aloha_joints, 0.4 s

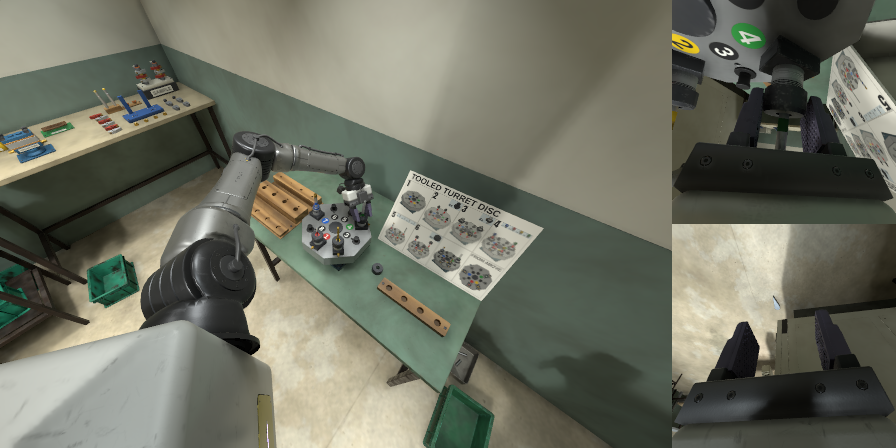R joints 108 89 -90 132 102 -103 6, 322 -411 401, 0 0 -100, 62 -79 0, 61. L joints 33 82 -57 78 126 -66 80, 408 567 147, 12 -56 -82, 98 21 0, 41. Torso joints 432. Base. Head 75 52. Camera 179 73 769, 16 60 -78, 97 -25 0
[0.567, 1.428, -0.990, 1.356, 2.200, -1.160, 1.401, 0.44, 1.884, 1.560, -1.577, 2.304, 1.782, -1.794, 0.104, 0.64, 0.432, 0.000, 0.000, 0.000, 1.315, 0.899]

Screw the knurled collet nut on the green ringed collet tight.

[0.803, 1.210, -1.047, 1.128, 1.861, -1.713, 0.767, 0.33, 1.884, 1.561, -1.578, 2.305, 1.783, -1.794, 0.105, 0.64, 0.432, 0.000, 0.000, 0.000, 1.315, 0.899]
